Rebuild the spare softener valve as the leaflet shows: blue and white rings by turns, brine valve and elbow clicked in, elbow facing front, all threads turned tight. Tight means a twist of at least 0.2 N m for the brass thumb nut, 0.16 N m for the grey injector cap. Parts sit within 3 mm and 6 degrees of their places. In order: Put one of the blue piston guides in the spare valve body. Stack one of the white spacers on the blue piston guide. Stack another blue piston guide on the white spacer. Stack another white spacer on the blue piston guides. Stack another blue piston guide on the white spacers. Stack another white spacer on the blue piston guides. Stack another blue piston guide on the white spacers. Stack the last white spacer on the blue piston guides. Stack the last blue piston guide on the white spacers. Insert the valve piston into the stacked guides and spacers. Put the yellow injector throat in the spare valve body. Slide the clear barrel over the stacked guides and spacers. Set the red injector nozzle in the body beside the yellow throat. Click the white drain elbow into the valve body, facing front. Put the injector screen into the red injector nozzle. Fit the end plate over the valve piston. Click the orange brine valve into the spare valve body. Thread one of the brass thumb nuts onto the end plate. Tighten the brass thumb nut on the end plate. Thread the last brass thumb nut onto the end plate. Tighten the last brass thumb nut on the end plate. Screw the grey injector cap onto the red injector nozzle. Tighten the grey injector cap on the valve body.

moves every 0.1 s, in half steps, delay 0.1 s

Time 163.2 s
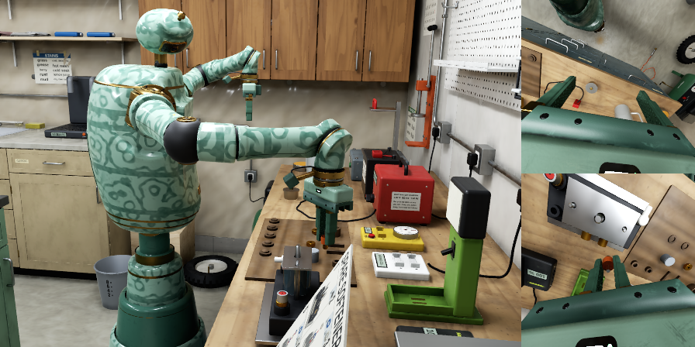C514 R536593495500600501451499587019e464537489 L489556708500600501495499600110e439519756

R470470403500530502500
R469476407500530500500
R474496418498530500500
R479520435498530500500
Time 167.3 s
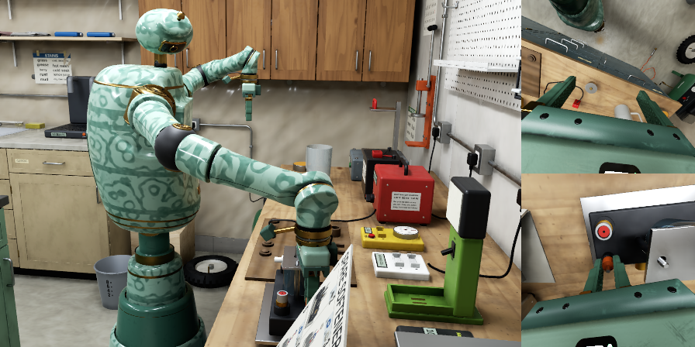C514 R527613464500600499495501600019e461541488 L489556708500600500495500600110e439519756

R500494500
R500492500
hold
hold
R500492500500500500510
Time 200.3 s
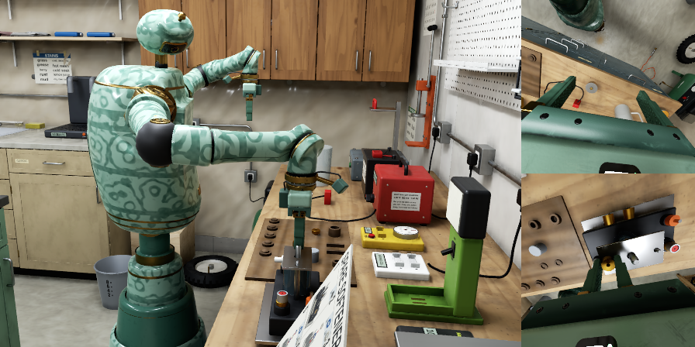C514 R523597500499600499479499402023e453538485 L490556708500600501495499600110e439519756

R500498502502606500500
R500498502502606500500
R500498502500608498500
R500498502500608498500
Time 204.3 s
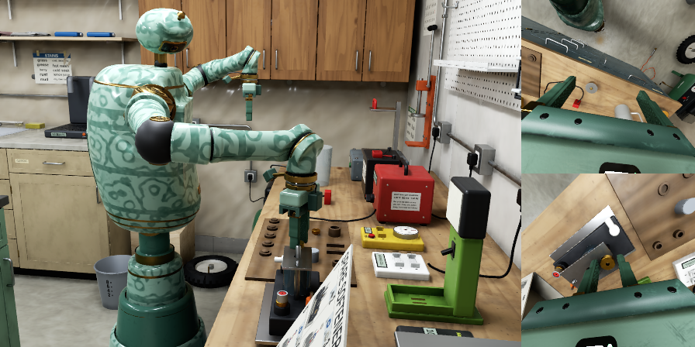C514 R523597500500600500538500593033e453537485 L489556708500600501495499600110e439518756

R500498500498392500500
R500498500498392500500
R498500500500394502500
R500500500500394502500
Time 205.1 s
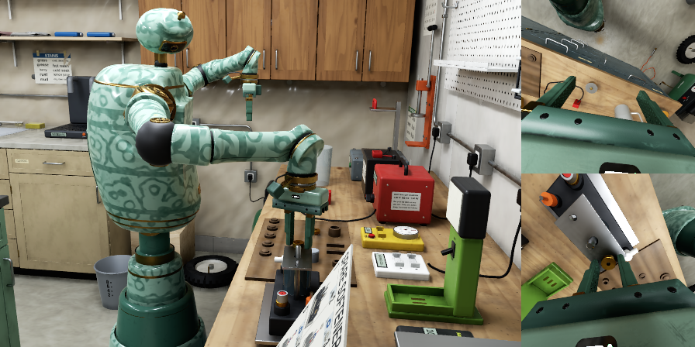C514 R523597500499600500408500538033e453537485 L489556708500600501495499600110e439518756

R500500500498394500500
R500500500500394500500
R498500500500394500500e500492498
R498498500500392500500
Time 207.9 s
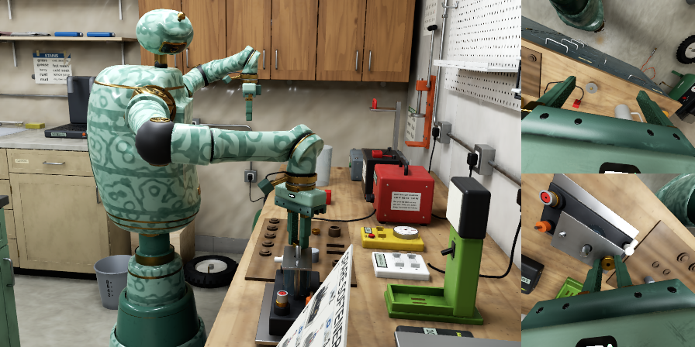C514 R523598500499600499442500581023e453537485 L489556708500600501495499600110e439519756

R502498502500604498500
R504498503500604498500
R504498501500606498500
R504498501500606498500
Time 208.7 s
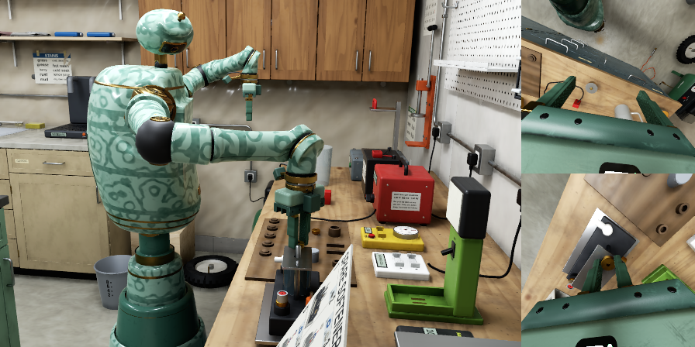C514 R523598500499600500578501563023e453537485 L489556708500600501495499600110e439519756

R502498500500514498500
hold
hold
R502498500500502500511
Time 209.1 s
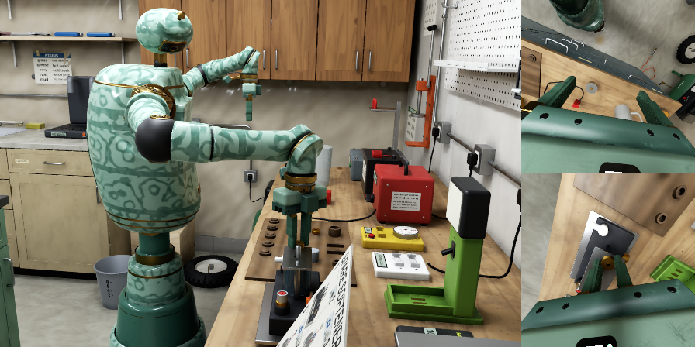C514 R523598500499600500584501554023e453536485 L489556708500600501495499600110e439518756

hold
hold
hold
hold
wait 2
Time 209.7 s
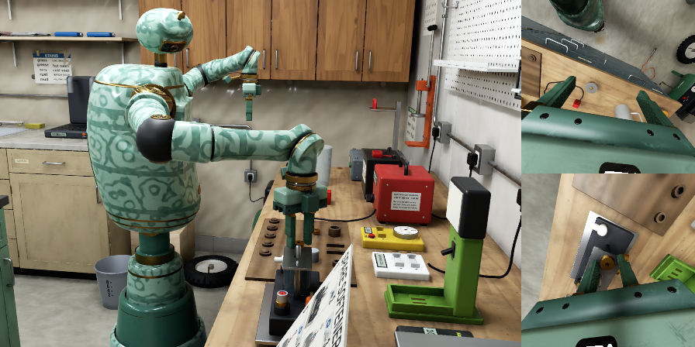C514 R523597500499600500584501554034e453536485 L489556708500600501495499600110e439518756

R500488500
R498476500500498500500
R500466502500494500500
R501466508500488500500
R504472525500478500500
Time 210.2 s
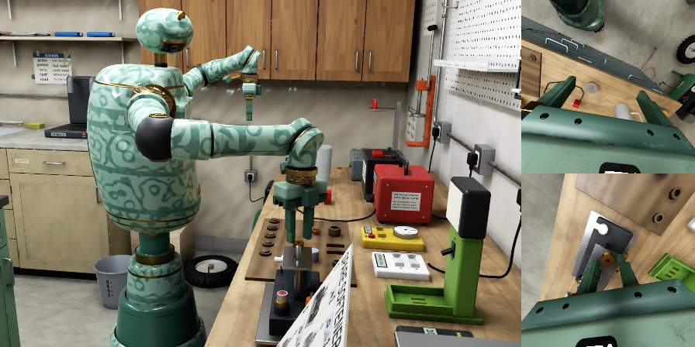C514 R523593500500600499583501555034e453535485 L489556708500600501495499600110e439518756

R509484544500472500500
R514500569500468500500
R518514586500464500500
R520520597500460500500
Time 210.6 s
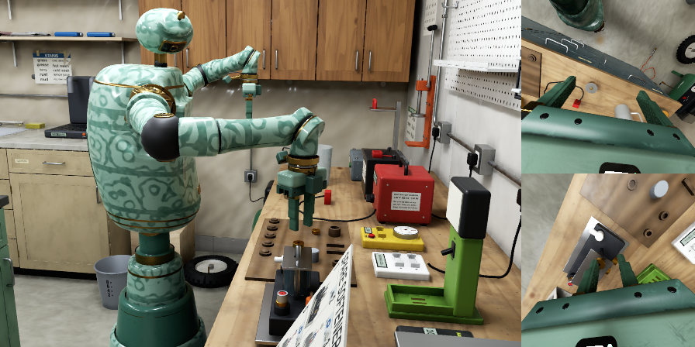C514 R525590509500600499571500570034e456536486 L489556708500600501495499600110e439518756

R519522599500460500500
R520522597500462500500
R518522596500462500503
R520520597500462500500e558516538
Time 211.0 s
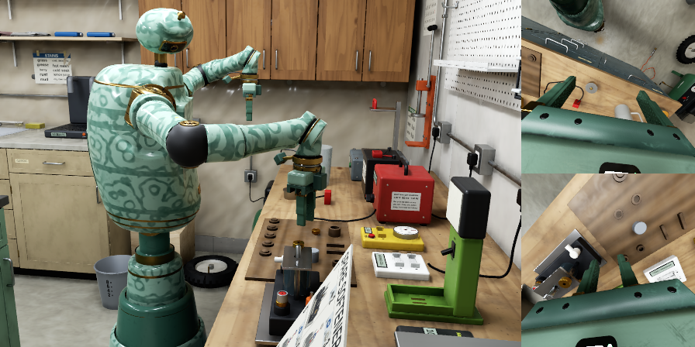C514 R529594530500600499548501587034e468540492 L489556708500600501495499600110e439518756

R519520599502460500500
R519520599502460500500
R518522596500462500500
R518522596500462500500
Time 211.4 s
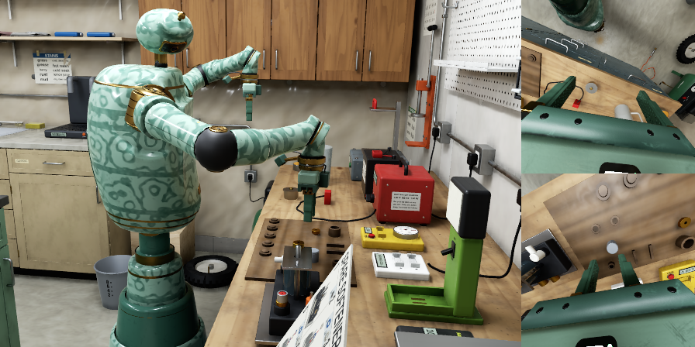C514 R533599550499600500521501598037e481544501 L489556708500600501495499600110e439519756

R520522597500462498500
R519520599500462498500
R518520598500460500500
R518522596502460500500
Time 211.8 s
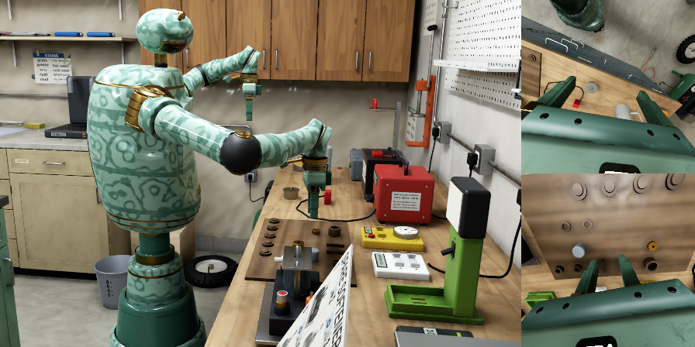C514 R538604571500600499493501600037e492549515 L489556708500600501495499600110e439519756

R518524594502462498500
R516532582500462498500
R513542567500462498500
R509550542500466500500
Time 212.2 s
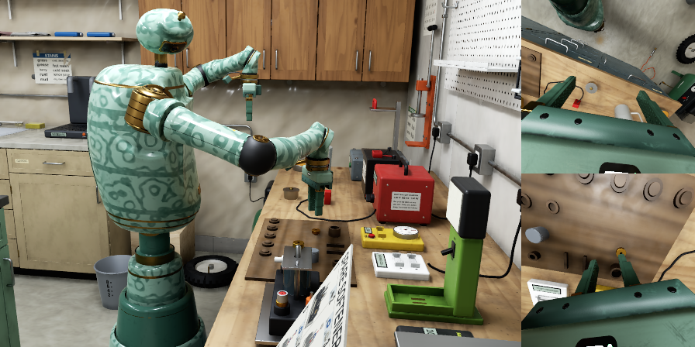C514 R541609591500600499465500594037e500554532 L489556708500600501495499600110e439519756

R504552521500474500500
R501540504502484498500
R500524500502492498500
R500510498
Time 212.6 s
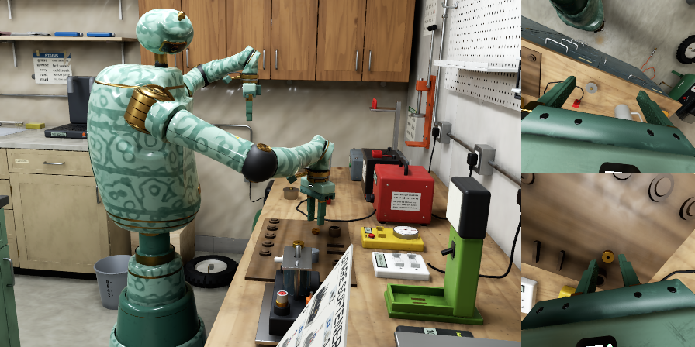C514 R543619597499600500447500585037e500560539 L489556708500600501495499600110e439519756

hold
hold
hold
hold
hold
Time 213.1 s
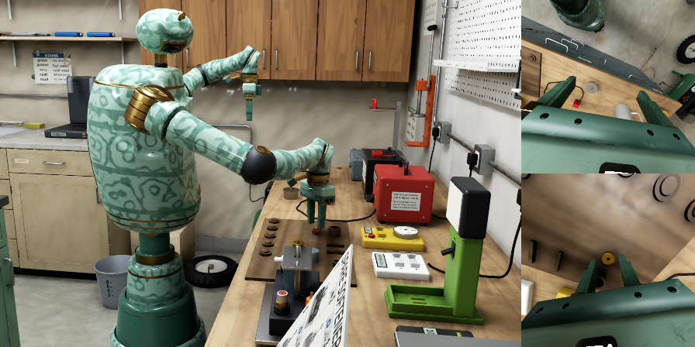C514 R543621597500600500446500584037e500561539 L489556708500600501495499600110e439519756

R500514500
R502526500498502500497
R502528500
R502520500
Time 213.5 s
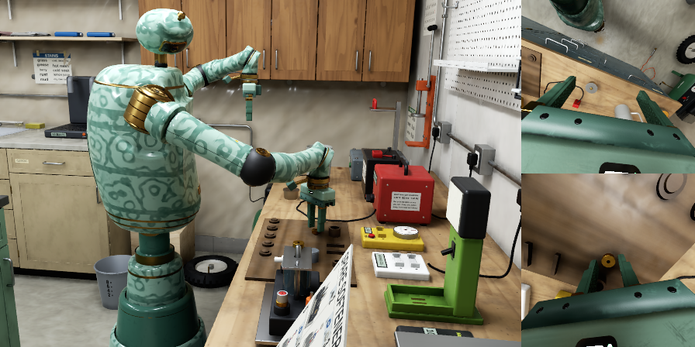C514 R543624597500600499447501585034e499562540 L489556708500600501495499600110e439519756

hold
R498502500
R498500500
R498500500500500500483
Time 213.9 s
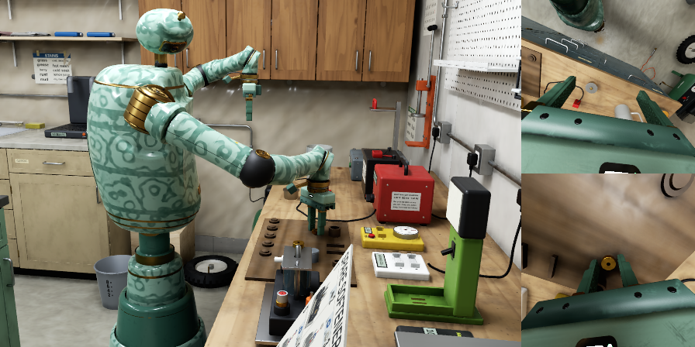C514 R543626597500600499447501585034e499564541 L489556708500600501495499600110e439519756

R500500500
R500500500
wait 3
R500500500500500500490
hold
R500492500
R500484500500498500500
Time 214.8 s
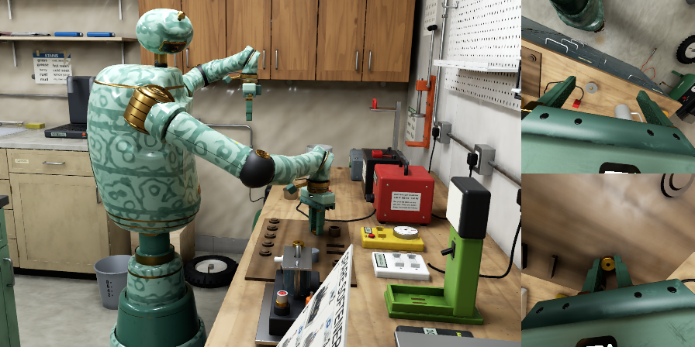C514 R543627597500600499447501585023e499564541 L489556708500600501495499600110e439519756

R498476500500492500500
R498472498500486500500
R497462491500478500500
R496454485500470500500
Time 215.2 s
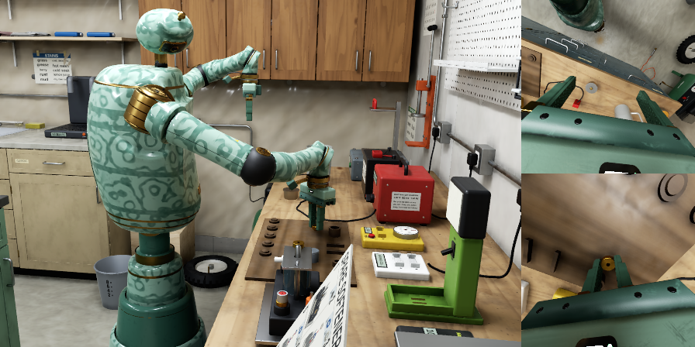C514 R543622597500600499442501582023e500562540 L489556708500600501495499600110e439519756

R494454475500466500500
R492458464500464500500e492488464
R490468452500462502500
R490476441500462502500
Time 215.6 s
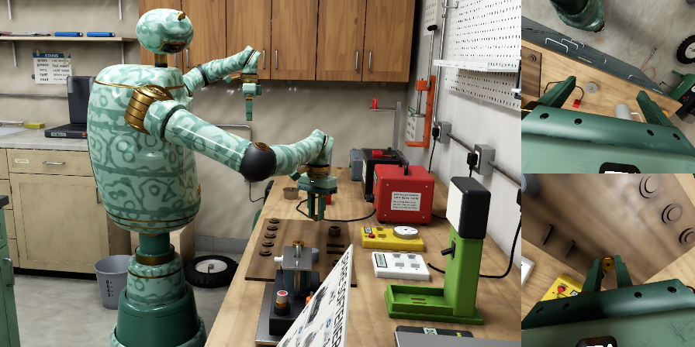C514 R542613592501600499424501565023e499558533 L489556708500600501495499600110e439519756

R487480435500462502500
R485480433500462500500
R487482433500462500500
R487482433500464502500
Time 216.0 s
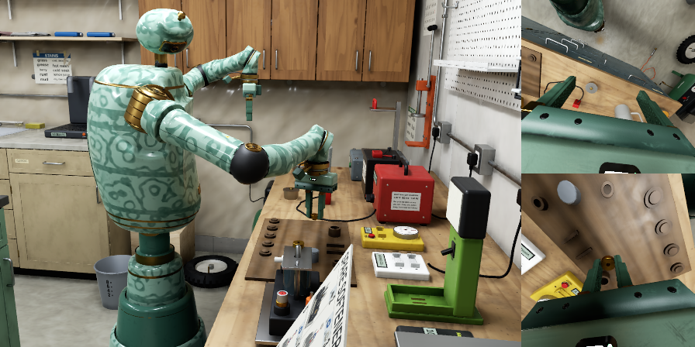C514 R540608579500600500409500542023e494556522 L489556708499600501495499600110e439519756

R487482435500464502500
R487480435500462500500
R485482433498462500500
R487482433498462500500
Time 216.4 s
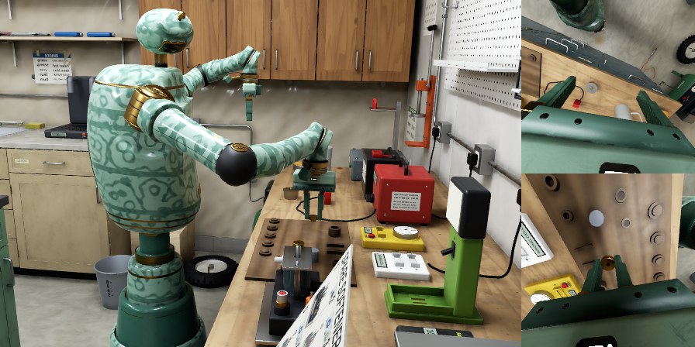C514 R537605565500600500401500515023e488554512 L489556708499600501495499600110e439519756

R487482433500462502500
R487482435500462502500
R485482433500464500500
R485482434500464500500
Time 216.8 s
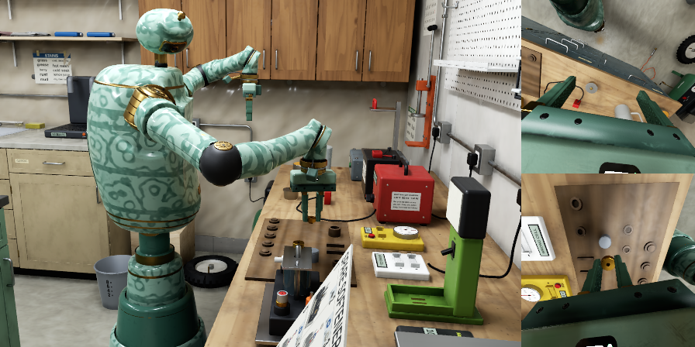C514 R534601551500600500401500487023e480552503 L489556708500600501495499600110e439519756

R488482439500466500500
R489484443498466500500
R490484441498466500500
R488482441500464500500
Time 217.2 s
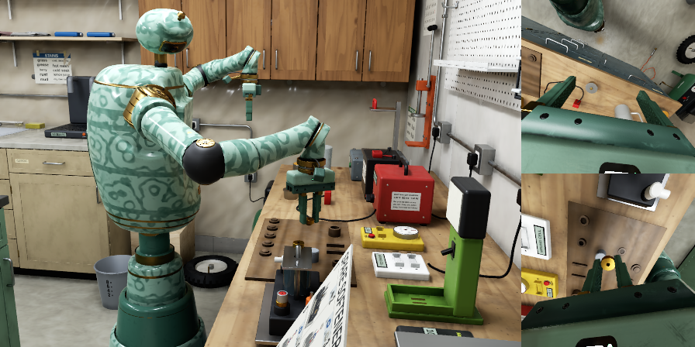C514 R532597537500600500408500462023e473549496 L489556708500600501495499600110e439519756

R486482439500464502500
R486484439500462500500
R488484439500462500500
R488484439500462500500
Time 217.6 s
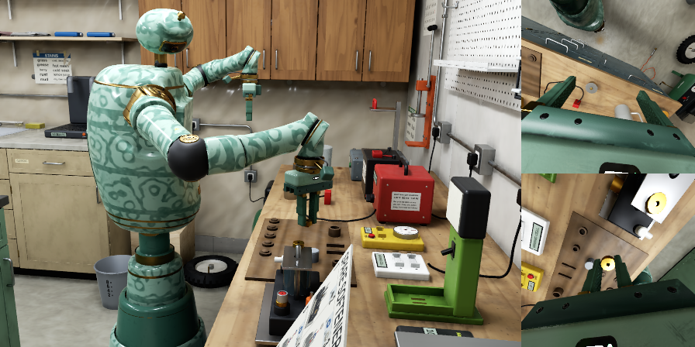C514 R529594525500600500421500438023e465546491 L489556708500600501495499600110e439519756

R488482439498462500500
R486482439498464500500
R486482439500464500500
R488484439500462500500
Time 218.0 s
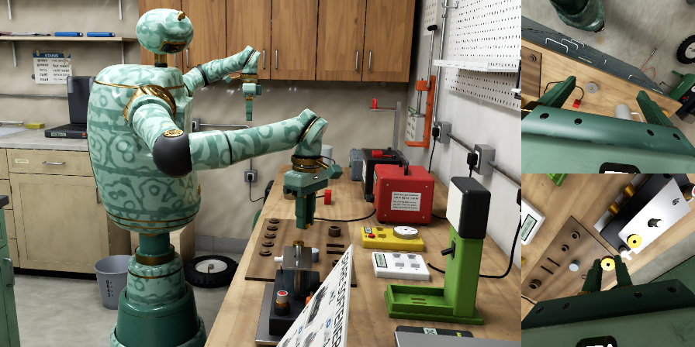C514 R527590512500600500441500419023e459543488 L489556708500600501495499600110e439519756

R489482437498462500500
R488482439498462500500
R486482439500462500500
R486484439500462500500
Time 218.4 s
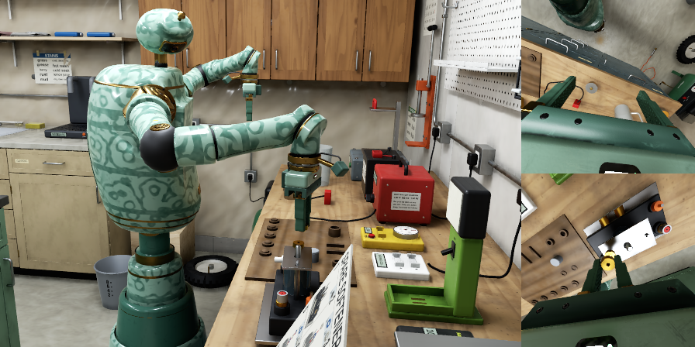C514 R524587498500600500466500406023e454540485 L489556708500600501495499600110e439519756

R488482439500462500500
R488484441498462500500
R489492445498462500500
R490502454500464500500
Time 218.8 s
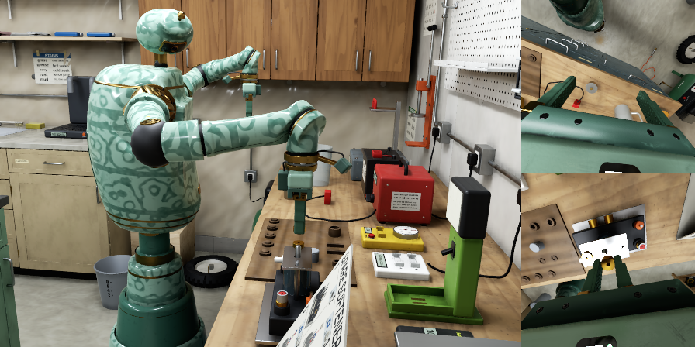C514 R522584486500600500493500400023e450537484 L489556708500600501495499600110e439519756

R493512470500470500500
R496520485498476500500
R499520496498484500500
R500514500500492500500
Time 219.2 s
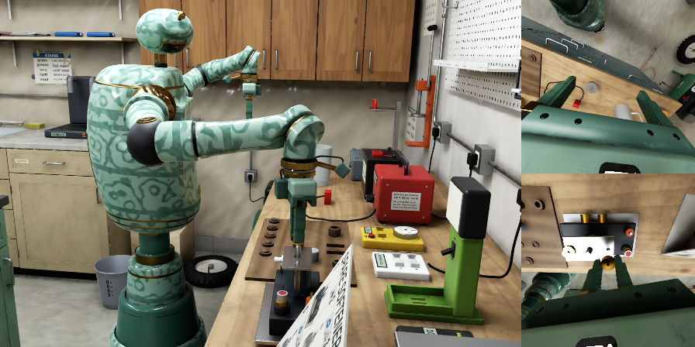C514 R521586479500600500516500401023e449537484 L489556708500600501495499600110e439519756

R500506500
hold
hold
hold
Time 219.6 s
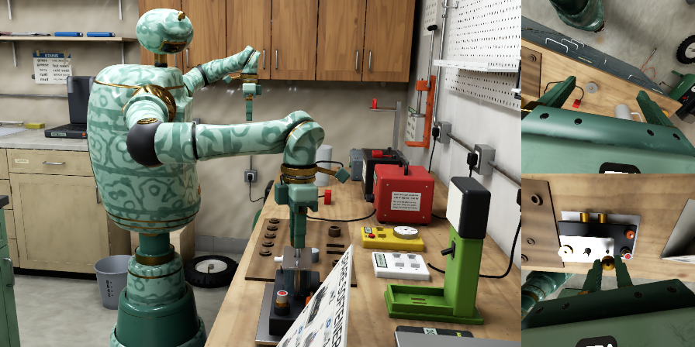C514 R521588478500600500519500402023e448538484 L489556708500600501495499600110e439519756

R500510500
R502524500
R502532500
R502532500500498500500
R500524500
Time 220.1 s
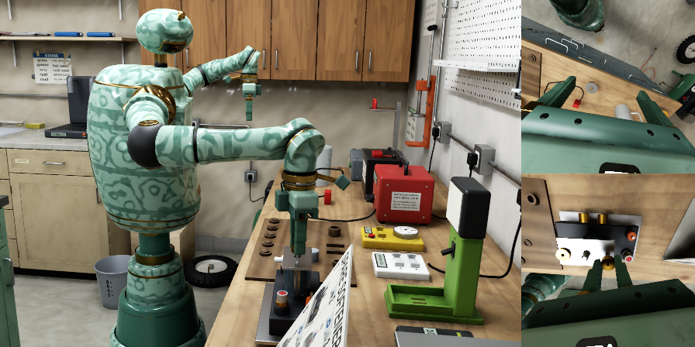C514 R521592478500600500519500402023e449539484 L489556708500600501495499600110e439519756

R500516500500500500500
R500510500
R500510502
hold
